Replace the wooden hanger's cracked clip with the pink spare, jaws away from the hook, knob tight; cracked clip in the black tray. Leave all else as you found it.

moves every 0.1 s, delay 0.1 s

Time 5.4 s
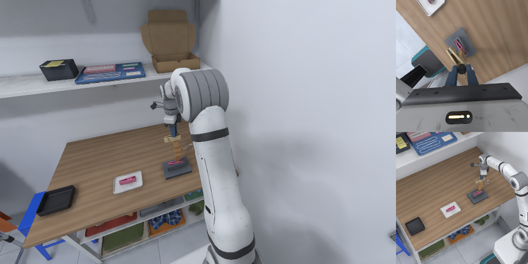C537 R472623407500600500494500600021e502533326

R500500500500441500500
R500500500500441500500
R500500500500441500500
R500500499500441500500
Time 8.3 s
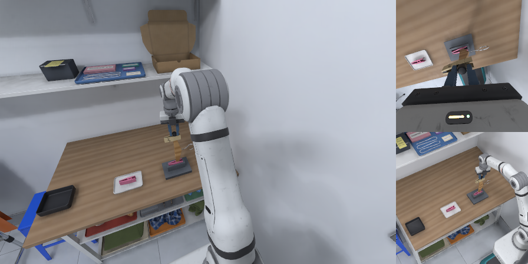C537 R472623407500600500599500513031e502533326

R500500500500544500500
R500500500500556500500
R500500500500559500500
R500499500500560500500
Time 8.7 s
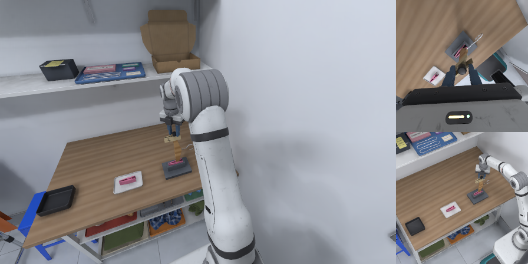C537 R472624407500600500584500446031e502533326

R500499500500559500500
R500500500500559500500
R500500500500559500500
R501500499500559500500
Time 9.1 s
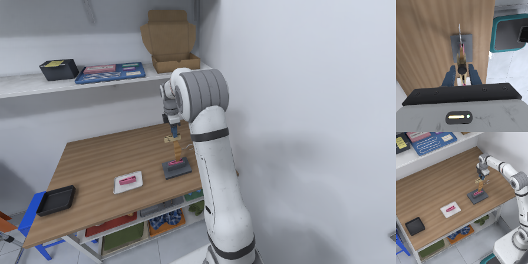C537 R472623407500600500516500401031e502533326

R501499499500559500500
R500500500500559500500
R500500500499559500500
R500500500499559500500
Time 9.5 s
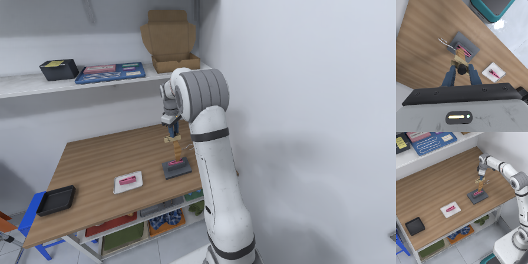C537 R472623407500600500437500422031e502533326

R500500500500559500500
R500500500500559500500
R500500500500559500500
R500499500500560500500
